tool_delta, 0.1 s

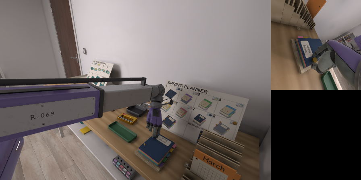R 106 462 513, -10 99 -1, -10 -2 -100, 18, tips 14 30 121, 23 62 122, 5 64 122, -8 29 65, -17 31 57. Base. Camera 517, 0 38 92, 100 -1 0

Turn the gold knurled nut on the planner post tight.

R499500495496501461512t500494500i500506500m500506500r499501507l499499507
